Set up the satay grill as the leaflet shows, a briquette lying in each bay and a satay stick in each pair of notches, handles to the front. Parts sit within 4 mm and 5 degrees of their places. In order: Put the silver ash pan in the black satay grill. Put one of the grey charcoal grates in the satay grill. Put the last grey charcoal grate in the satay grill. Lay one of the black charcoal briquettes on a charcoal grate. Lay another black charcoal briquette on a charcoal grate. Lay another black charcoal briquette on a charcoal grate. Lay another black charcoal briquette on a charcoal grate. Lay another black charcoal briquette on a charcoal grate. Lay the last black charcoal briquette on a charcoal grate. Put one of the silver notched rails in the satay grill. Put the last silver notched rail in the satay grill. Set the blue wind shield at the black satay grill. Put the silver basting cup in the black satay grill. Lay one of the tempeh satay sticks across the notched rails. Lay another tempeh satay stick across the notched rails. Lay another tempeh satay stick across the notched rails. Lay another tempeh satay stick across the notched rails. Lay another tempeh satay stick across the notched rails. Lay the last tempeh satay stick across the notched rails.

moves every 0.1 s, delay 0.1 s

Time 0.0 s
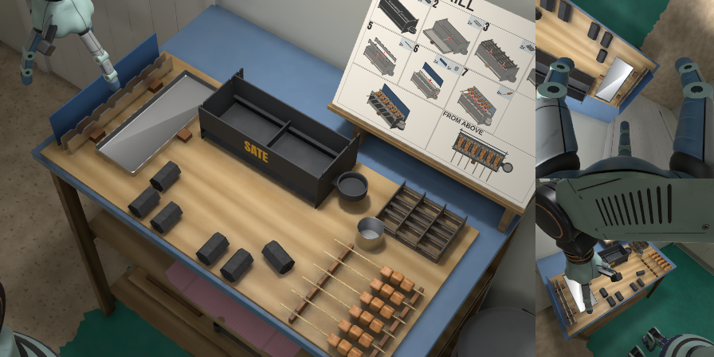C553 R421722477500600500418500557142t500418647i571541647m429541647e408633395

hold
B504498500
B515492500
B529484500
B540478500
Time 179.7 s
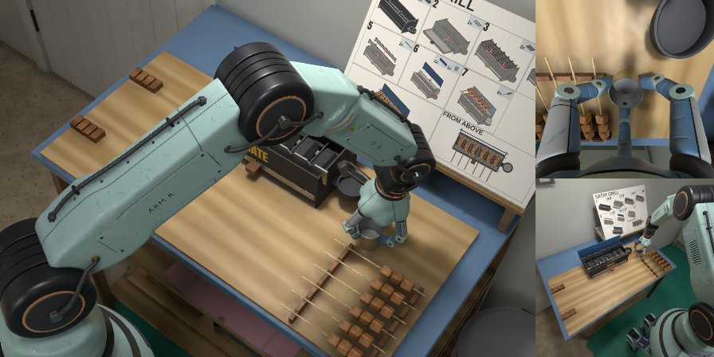C553 R548799446489599508592507539045t500471646i528516646m474515646e498677416

R500483501
R500474500
R499469501
R498471507
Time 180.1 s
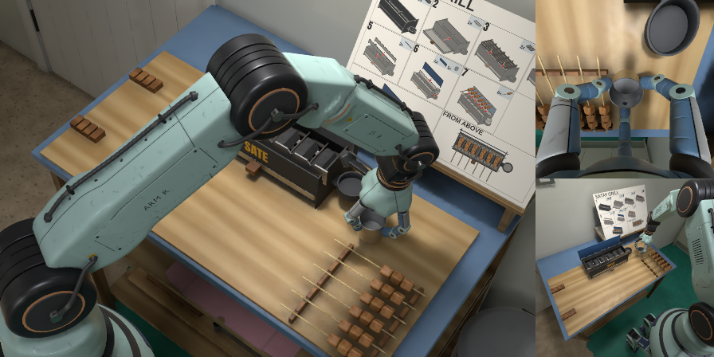C553 R548790446489599508592507539045t500471646i528516646m474515646e495672415

R496475516
R492480527
R489485536501499500500
R489493538
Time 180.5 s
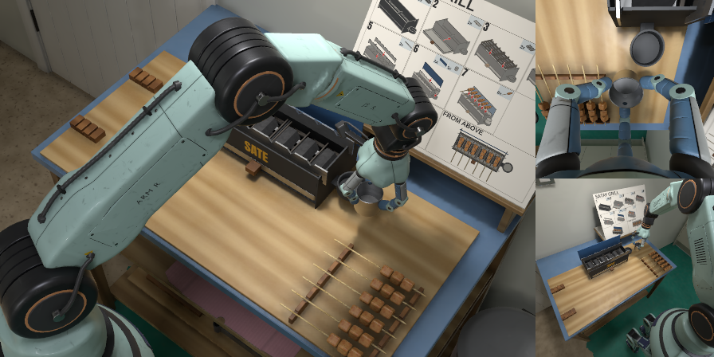C553 R545780455489599508592507539045t500471646i528516646m474515646e490667416

R489499535
R492505525
R496507515
R498505507
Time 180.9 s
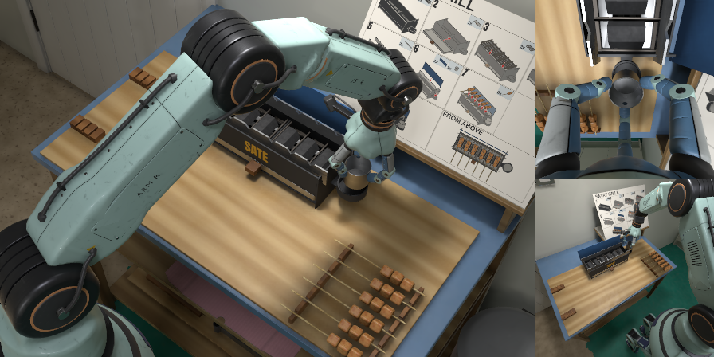C553 R541780469489599508591507540045t500471646i528516646m474515646e488669423

Rm515494495
hold
hold
hold
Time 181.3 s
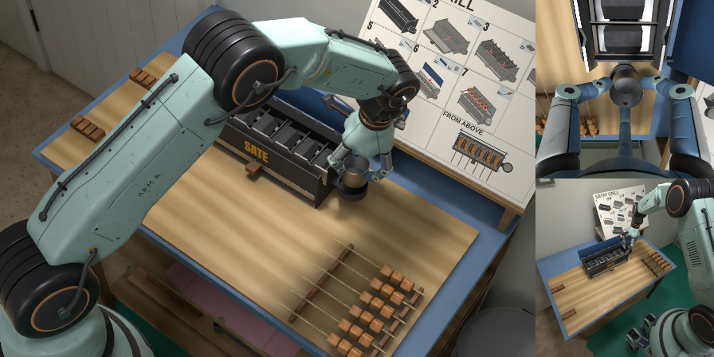C553 R541781470489599509592507540045t500471646i528516646m474516646e488670424

R500501499
R500504499
R500505499499500500500
R500505499
R499505499499500500500
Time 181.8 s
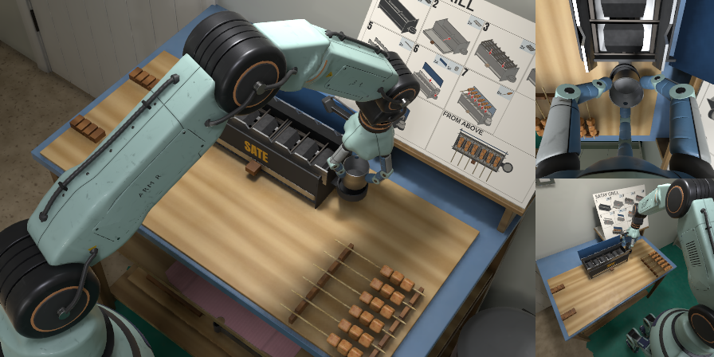C553 R541782469489599508592507540045t500471646i528516646m474516646e488671424

R499506499
R500506500
R500506500
R500506500
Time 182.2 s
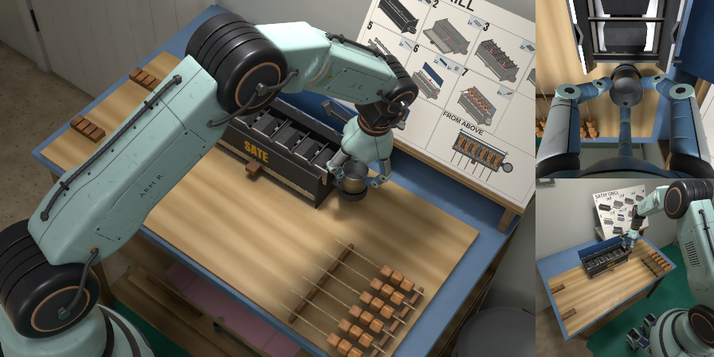C553 R540785469489599507592507540045t500471646i528516646m474516646e489672425

R500505500
R500505500
R500506500
R500505500
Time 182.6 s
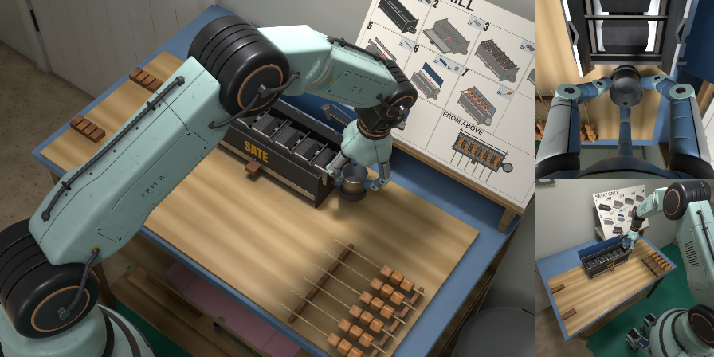C553 R540787469489599507591507540045t500471646i528516646m475516646e490674425

hold
hold
Ri485493495m514493496
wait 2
Rt500506498i491496497m508496497
Rt500501500i499499500m501500500
Rt500498500i502501500m498501500
Rt500496500i503502500m497502500
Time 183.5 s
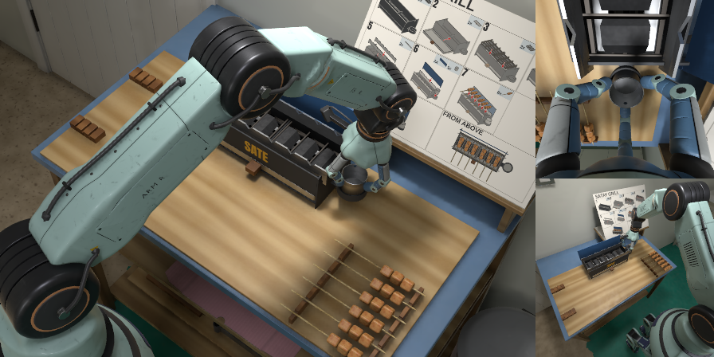C553 R540788469489599507592507540047t500470646i529517646m474516647e490674425

Rt500493500i504503500m495503500
Ri504503500m495502500
Ri501500500
hold
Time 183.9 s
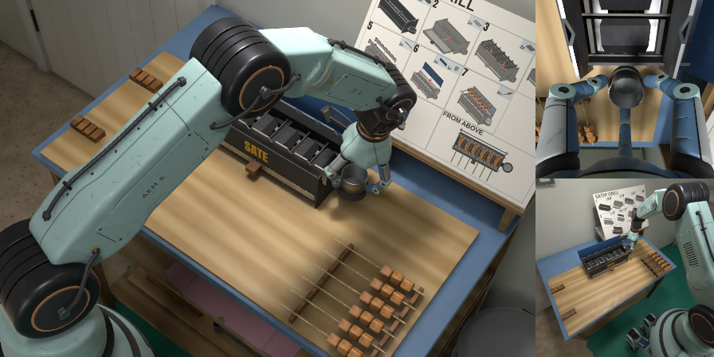C553 R540788469489599507592507540058t500464647i533519646m469519647e490674425

hold
hold
R500492500
R500482500
R500472500
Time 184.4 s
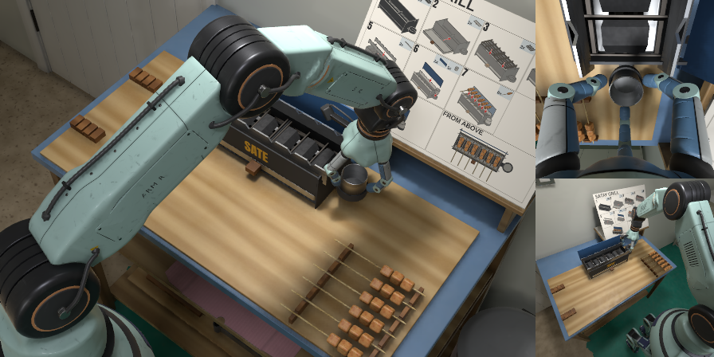C553 R540786469489599507592507540058t500463647i533518646m468519647e490674425

R500465500
R500462500
R500464500
R500471500
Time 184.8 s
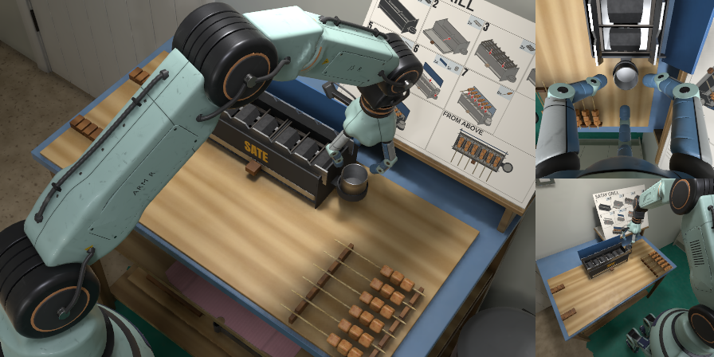C553 R540771469489599508592507540058t500463647i533518646m468519647e486666422

R500480500
R500490500
hold
hold
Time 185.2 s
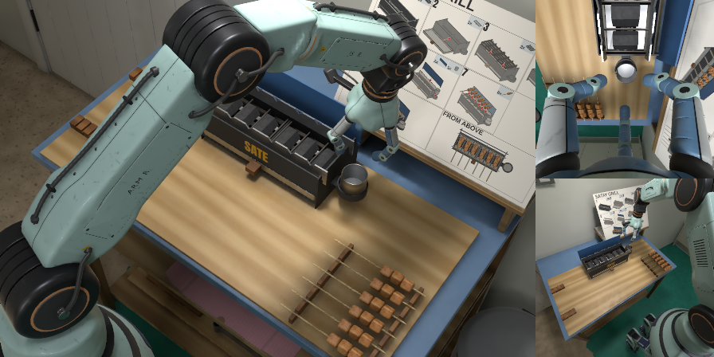C553 R540763469489599507592507540058t500463647i533518646m468519647e483662420

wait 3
Rt500493502i505503502m495503502
Rt500479504i518511504m482510504
Rt500466502i529517502m470517502
Rt500463498i532519498m467519498
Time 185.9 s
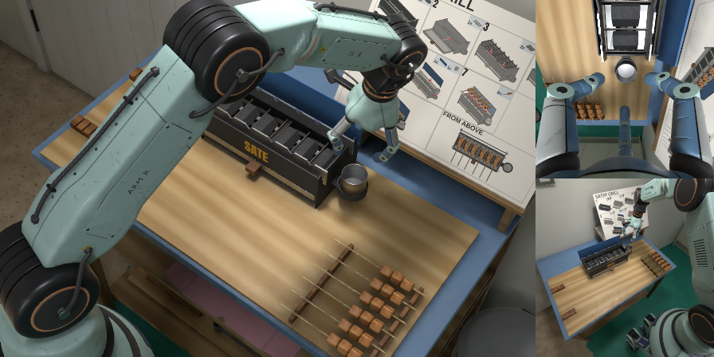C553 R540763469489599507592507540072t500455649i538522649m462522649e483662420

Ri523513496m477513496
Rt500487497
hold
hold
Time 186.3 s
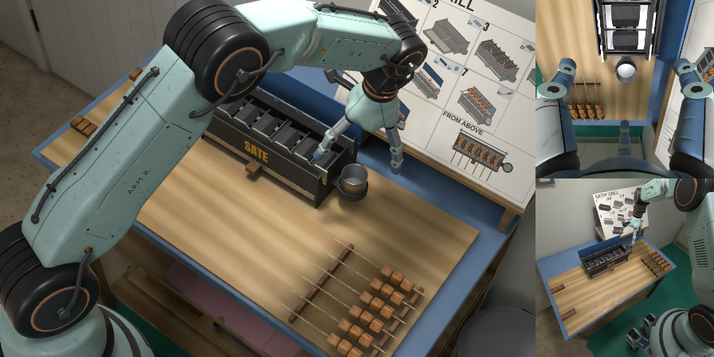C553 R540763469489599507592507540142t500419647i569540647m431540647e483662420

hold
R500499500500501500500t500509500i492496500m507496500
R500499499500502500500t500513500i489494500m510494500
R500499498500503499500i490494500m509495500
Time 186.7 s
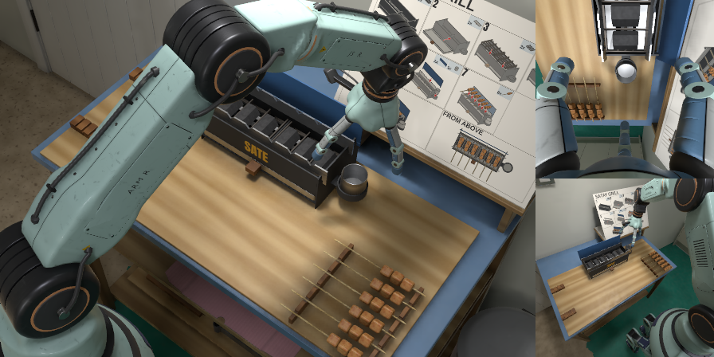C553 R540763469489599507592507539142t500420647i569540647m431540647e483662420

R501499497500505499500t500508499i491494499m508495499
R500500497500507499500t500506500i490494500m509495500
R500500497500508499500t500505500i490494500m509495500
R500501496500509498500t500506500i489494500m510494500
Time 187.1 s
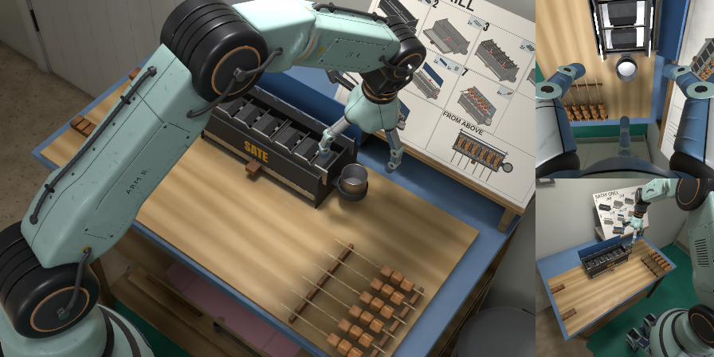C553 R540763468491599508595506532114t500433647i555531646m443533647e483661420

R500501495500510498500t500507500i489494500m509495500
R500502494500512497500t500508500i489494500m509495500
R500503494500513497500t500508500i489494496m510494500
R500503493500514497500t500508500i490494492m510494497
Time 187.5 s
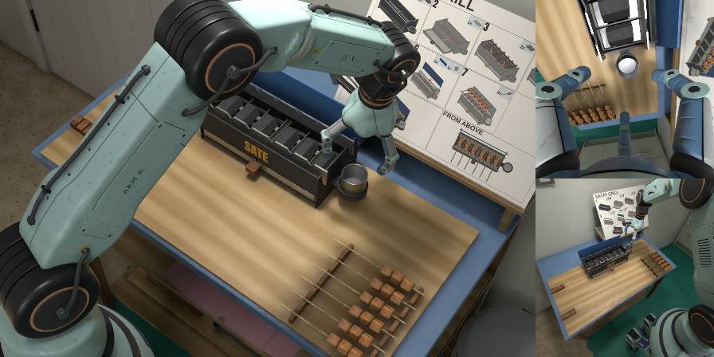C553 R541764466496599509599503517091t500441647i543524647m454526647e481658418

R500504493500515497500t500509500i488493487m510494492
R500504493499517497500t500509500i490494490m510494488
R500504492499518497500t500511495i490495494m510494489
R500505492499517497500t500512491i491495498m510494493
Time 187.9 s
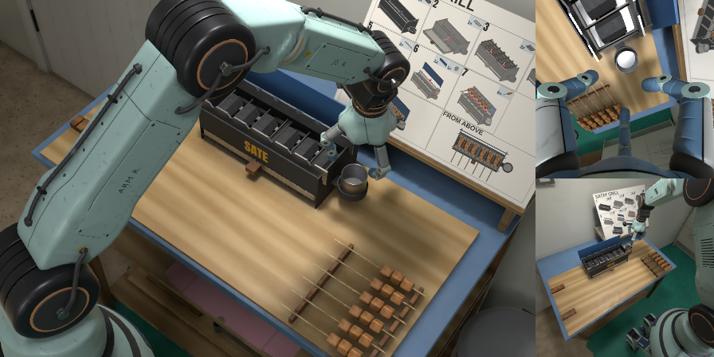C553 R541765463502600509600498493062t500452647i528516635m468519640e479656417

R500505492498517497500t500512488i494497499m509495497
R501505492498518496500t500513490i495497499m508495498
R500505492498518496500i496497499m505497499
R500505493498518497500t500507498m505497500
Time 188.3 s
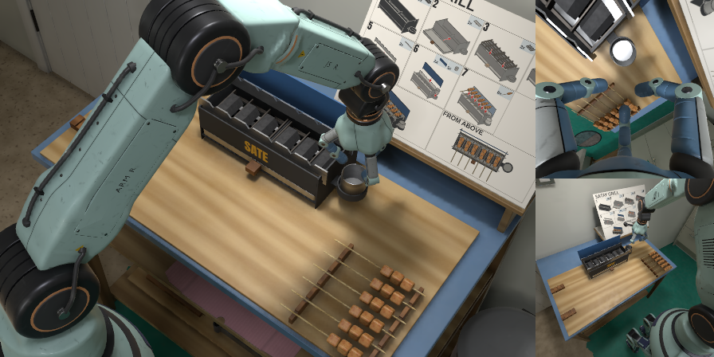C553 R541768459509599506594493467037t500468635i520512633m478512633e477654416

R501506492498518498500t500505499i498499500
R501506492497517498500t500505500
R500506492497518497500t500507500
R500506493497518497500t500503499i498499499m502499498
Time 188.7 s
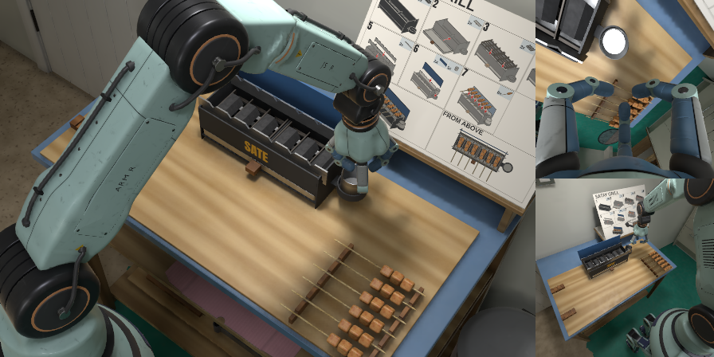C553 R542770455514599499581488443026t500476632i517510632m483510633e477654417

R500507493497518498500t500503500i499500500m501500500
R501507493497517498500t500501499i497498498m503498498
R501507492497518498500t500499500i500500501m500500501
R501507492497518499500t500501501
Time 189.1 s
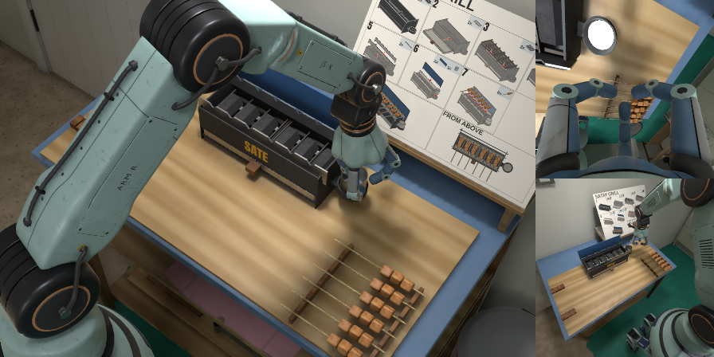C553 R542773452516598491562483423021t500480632i516509632m484509632e478656419

R501507492496518499500t500501501m498501501
R501508493496518499500
R501508493496518499500
R501508492496517499500
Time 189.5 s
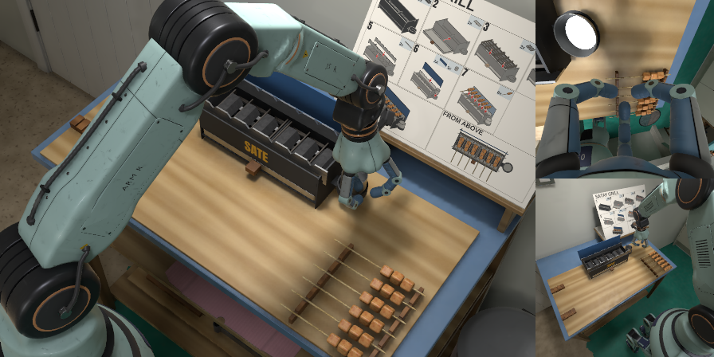C553 R542776448513597481538478410021t500481633i516509633m484509633e480659421

R501508492497517500500
R501508493497518500500
R501509492496518501500
R502509493496517501500
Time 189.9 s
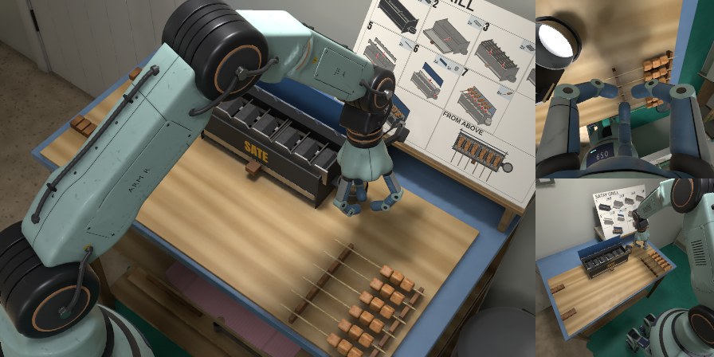C553 R542780444508596474512473405022t500481633i516509633m483509633e483664423

R501510493496517501500
R501510492497517501500
R502510492497518501500
R502511492497517501500
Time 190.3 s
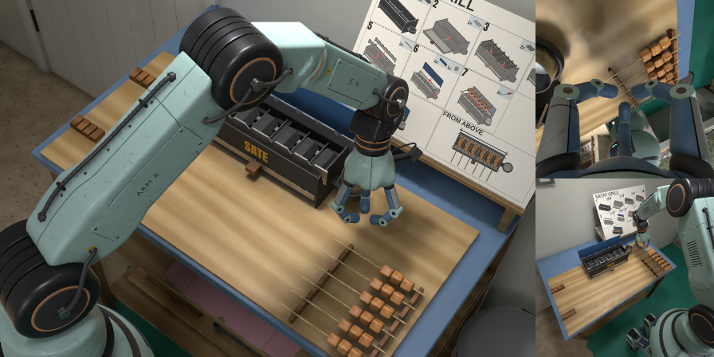C553 R543784441498595468487468406022t500481633i516509633m483509633e488670424

R501511493497515501500
R501510494497514502500
R501510494498514502500
R502511494498513501500
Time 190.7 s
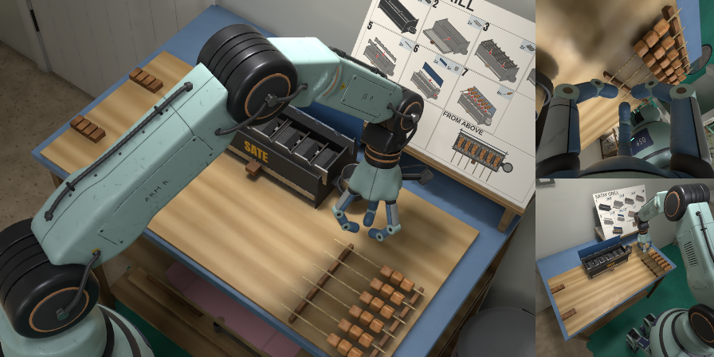C553 R543788438488593465466463414022t500481633i516509633m483509633e493677424

R501511494498511501500
R500511495499509501500
R501509496499508501500
R501510497499507501500
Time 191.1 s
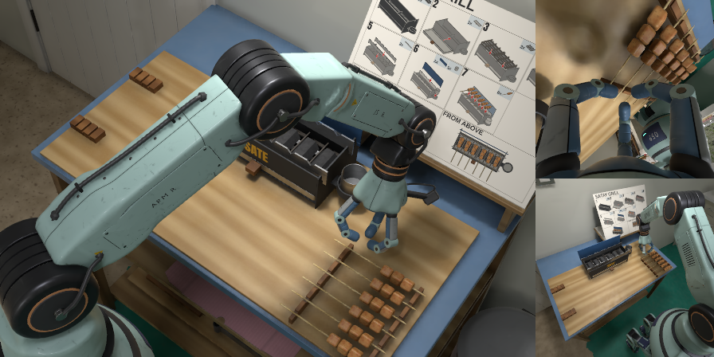C553 R543793435480592466452460422022t500481633i516509633m483509633e497682423

R501510498499506501500
R500510498500504501500
R500509499500502500500
R500506500500501500500
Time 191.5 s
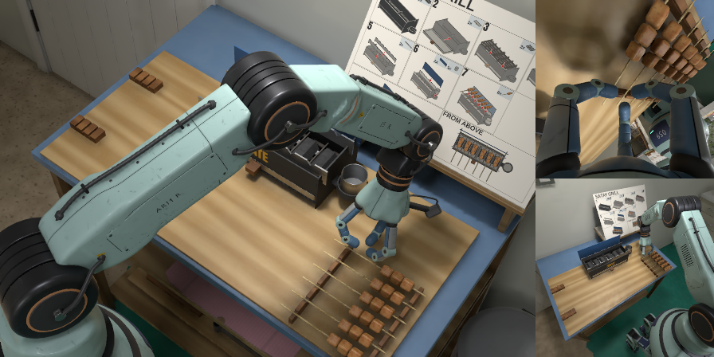C553 R543798434475591467446458427022t500481633i516509633m483509633e499687422

R500502500
hold
hold
hold
R500507500
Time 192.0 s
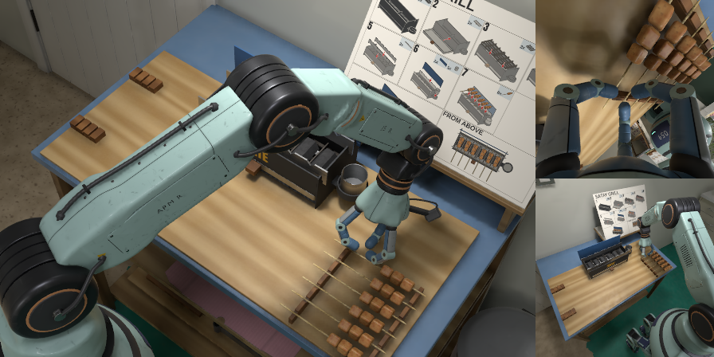C553 R543799434475591467445458427022t500481633i516509633m483509633e500688422

R499514500499500500500t500505500i495497500m505498500
R499516500
R499514500t500505500m505497500
R500508500t500505500i495497500m505497500
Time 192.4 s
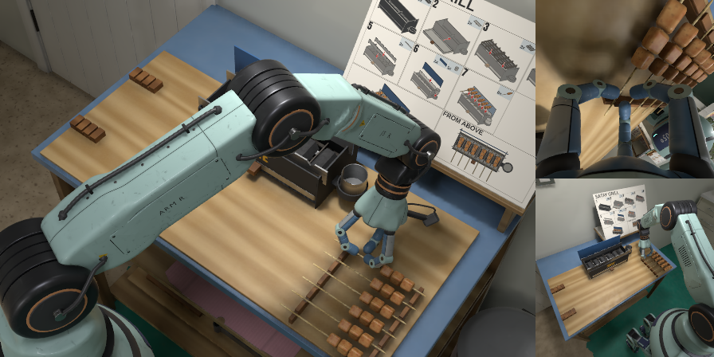C553 R543804434475590466445457428015t500485633i513508633m486508633e501692423

Rt500504500i495497500m505497500
Rt500505500i495497500m505497500
Rt500500499i495497499m505497499
Rt500501499i498498498m502499498
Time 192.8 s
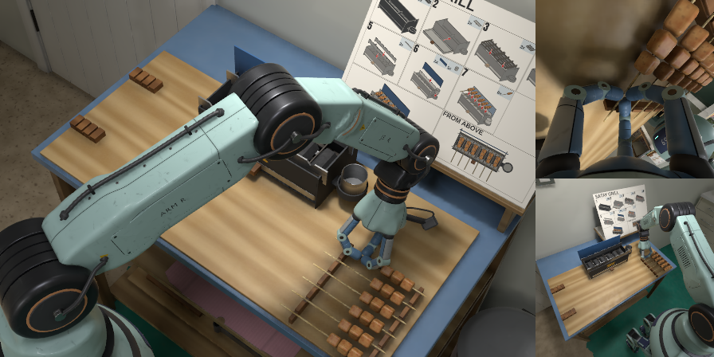C553 R543806434475591466445458428004t500489633i508505634m491505633e501693423

Rt500504497i495496495m504497496
Rt500507495i493495493m507495493
Rt500507495i492495493m508495493
Rt500507496
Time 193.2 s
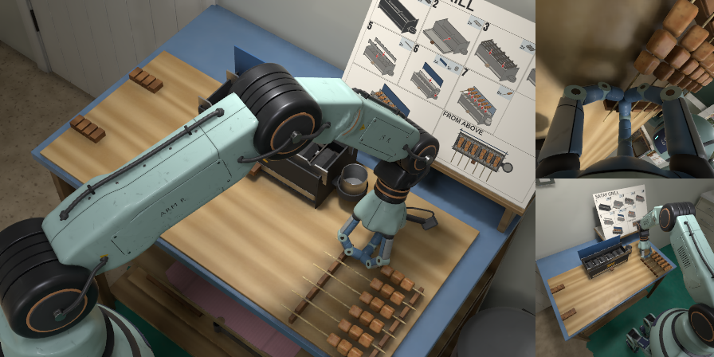C553 R543806434475591466445458428001t500490632i506504632m494504631e501693423

Rt500505497i493496495m506496496
Rt500502500i497498498m503498499
hold
R500499500
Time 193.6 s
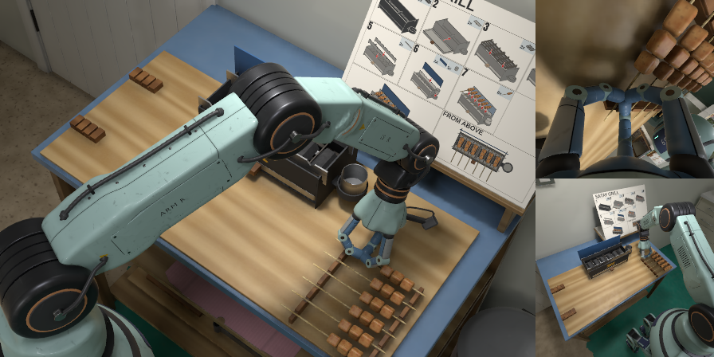C553 R543805434475591466445458428000t500492631i506504631m494504631e501693423

R500492500
R499483500500499500500m503498498
R496472503500494500500
R493465507500489501500
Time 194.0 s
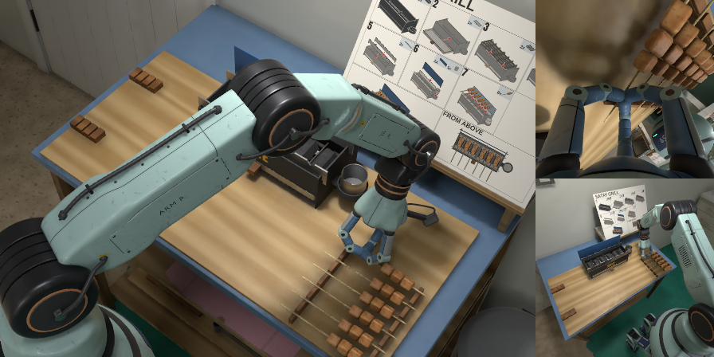C553 R543802434475591466446458427000t500491632i506504632m494504632e500690423

R490467510500486501500
R489472512500484500500
R488477513500482500500
R488482512499482500500
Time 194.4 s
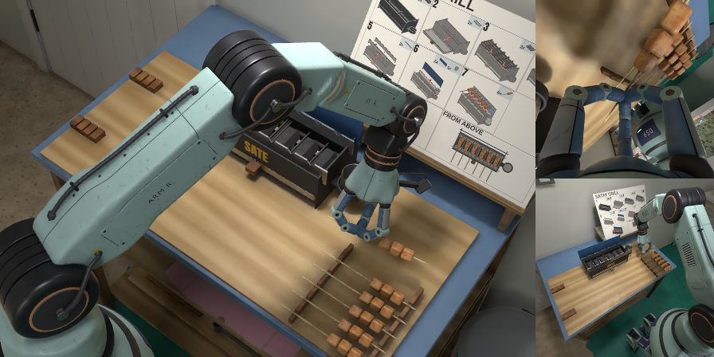C553 R539788438482591462462458418000t500491632i506504632m494504632e493678425

R488485512499482500500
R488486512500482500500
R488488512500482501500
R488489512500482501500
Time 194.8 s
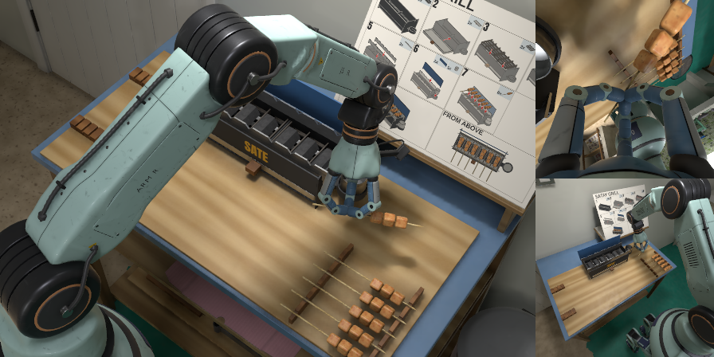C553 R534780443494591458486458410000t500491632i506504632m494504632e485670427

R488491513500482500500
R488492512500482500500
R488492512500482500500
R488493512500482500500
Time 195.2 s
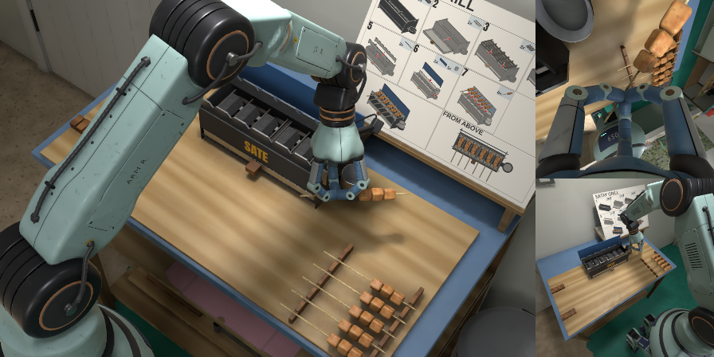C553 R529776449505591458512458410000t500491632i506504632m494504632e478664429

R488495512500482500500
R487495512500482500500
R487496512500482500500
R488497511500482500500
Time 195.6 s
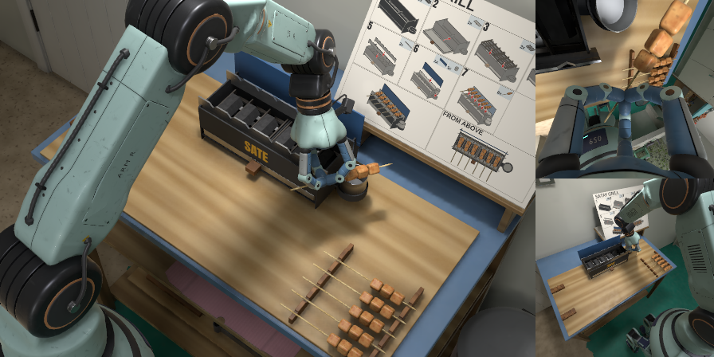C553 R524774454517590461536457417000t500491632i506504632m494504632e471659430

R488498511500482500500
R488500512501482500500
R488502512501482500500
R488505511500482500500
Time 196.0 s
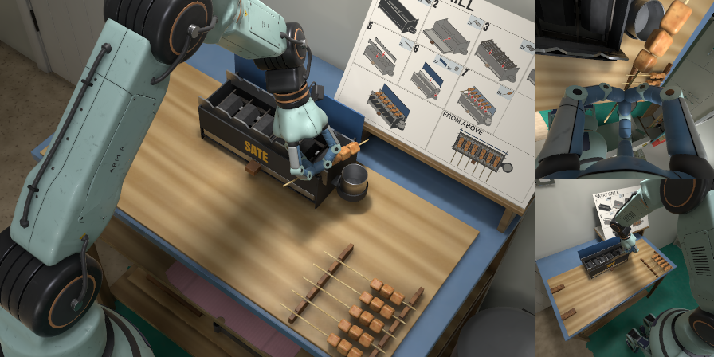C553 R519773460527591467558458430000t500491632i506504632m494504632e465656430

R491509509500486500500
R494511506500490500500
R497508503
hold
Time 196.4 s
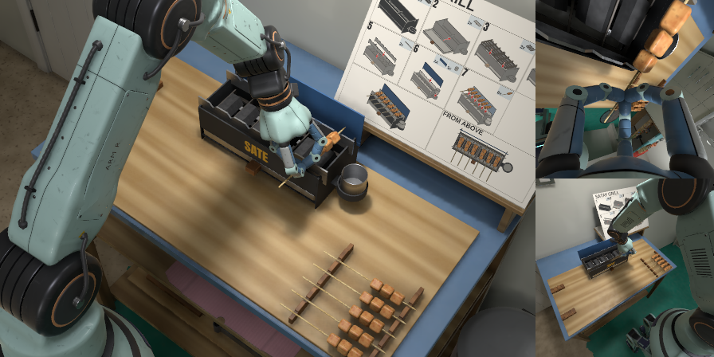C553 R515776464534590474572457445000t500491632i506504632m494504632e462655432

hold
hold
hold
R501506502503498499500
R502511503505497497500
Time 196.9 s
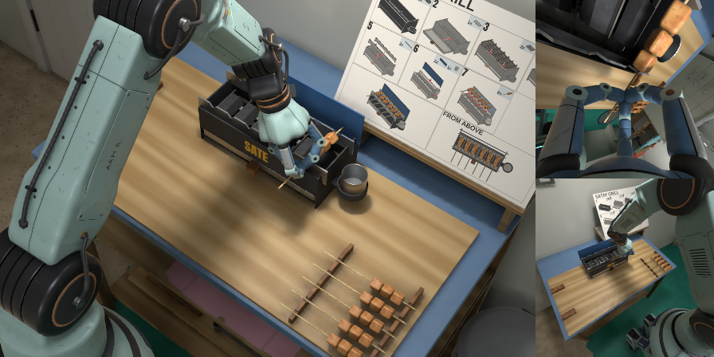C553 R515777464534591475572458445000t500491632i506504632m494504632e462656432

R501512502504498498500
R500512501502499499500
R500507500
R500502500
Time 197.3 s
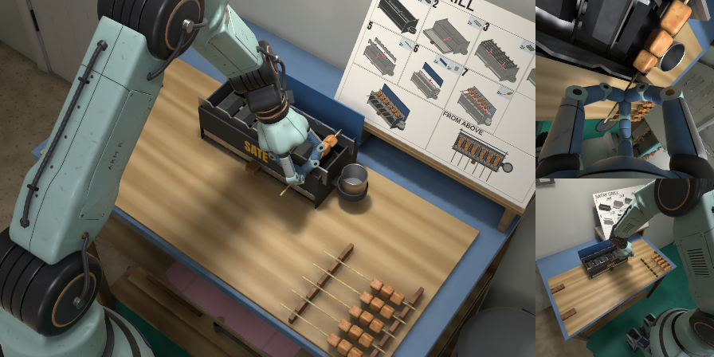C553 R516783465537591480573458445000t500491632i506504632m494504632e463657433

hold
hold
hold
Rm502499498
Rt500498500i501501499m498501500
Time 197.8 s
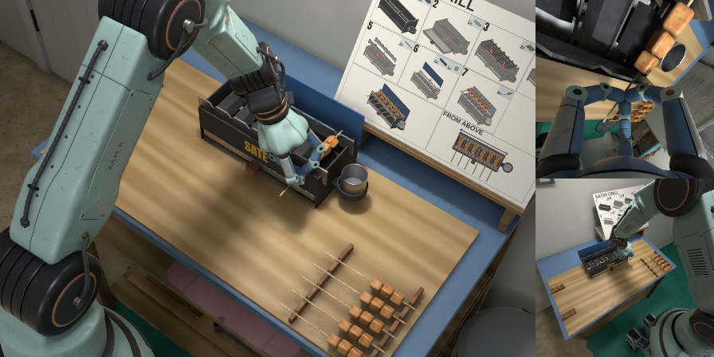C553 R516783465537591480573458445000t500491632i506504632m494504632e463657433

Rt500494501i506503501m493504501
Rt500492501i508504501m492504501
hold
hold
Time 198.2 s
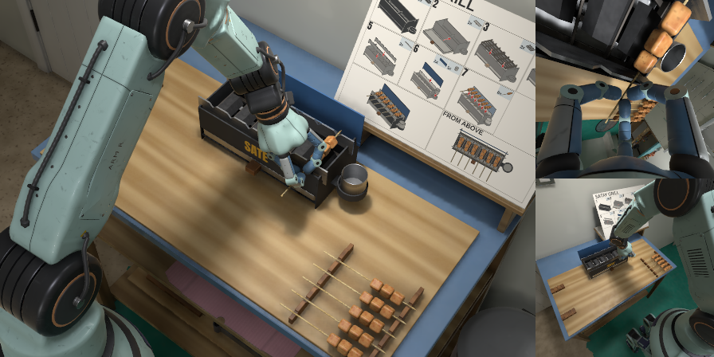C553 R516783465537591480573458445012t500485633i512507633m488507632e463657433

hold
hold
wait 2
R500492500t500498500i502502500m498502500
R501485499500501500500
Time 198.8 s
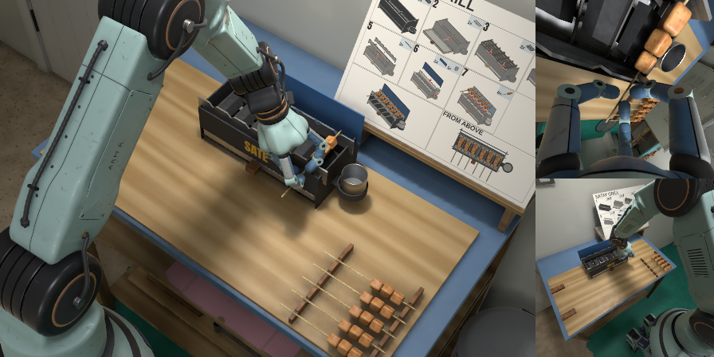C553 R516782465537591480573458445017t500483633i514508633m486508632e463657433

R503483495500506500500t500498500
R507484491499513500500
R511489484499521501500
R515494478499528501500
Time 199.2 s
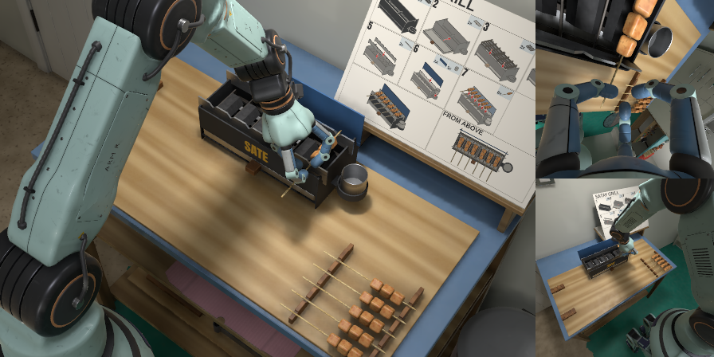C553 R518775462534591475564458436022t500481633i516510633m484510632e463654430

R517499475499531501500
R517503475499532501500
R517507474499533501500
R518509474499533501500
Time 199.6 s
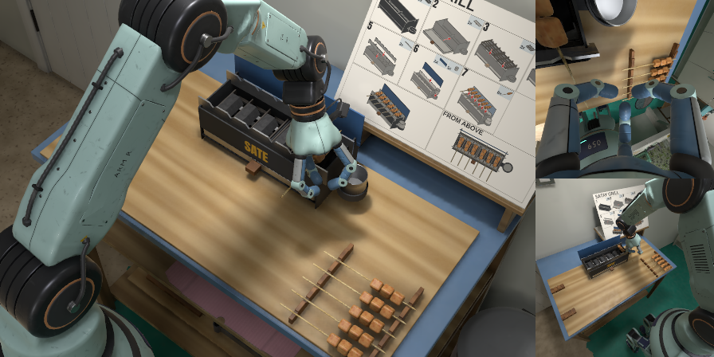C553 R524775451517591462528458414022t500481633i516510633m484510633e470658429

R519512473499533501500
R518515473500533502500
R517518473500533501500
R517523472500532501500
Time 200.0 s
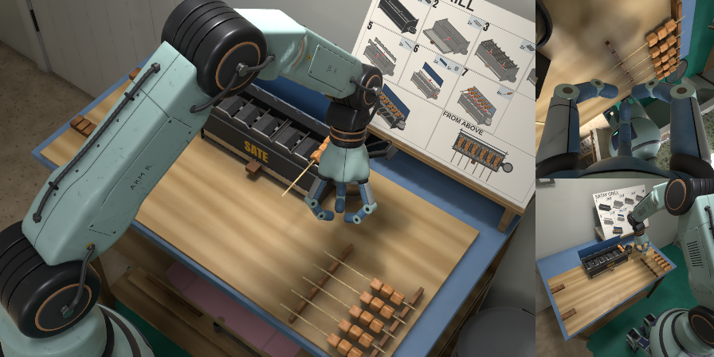C553 R532781438493591459482458411022t500481633i516510633m484510633e482666426

R516529475500529501500
R514535478500526501500
R509531486500517500500
R504522493500507500500
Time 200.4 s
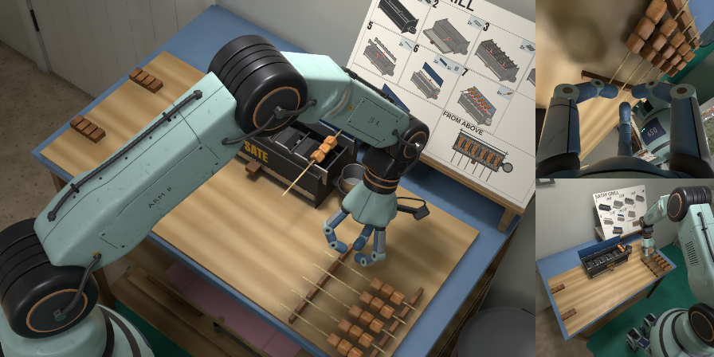C553 R538794428475590465448457426022t500481633i516510633m484510633e495678421

R501512498500502500500
hold
hold
hold
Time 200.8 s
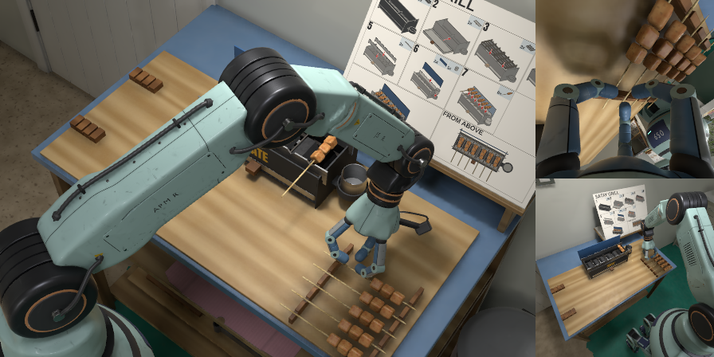C553 R538799427474590466446457428022t500481633i516510633m484510633e499683420

hold
R499507501501499499500
R498515501t500506500i496497500m504497500
R498516500
R500514500i495497500m504497500
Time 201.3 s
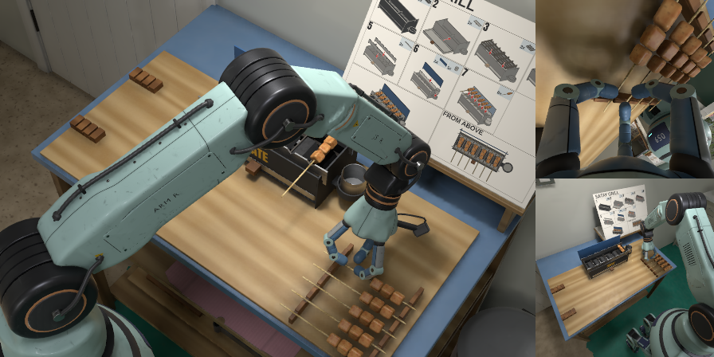C553 R538802428475591466446458427020t500482633i516509633m484509633e499684421

R500509500t500504500i495497500m504497500
Rt500504500i495497500m504498500
Rt500504500i495497500m504498500
Rt500499500i495497499m505498500
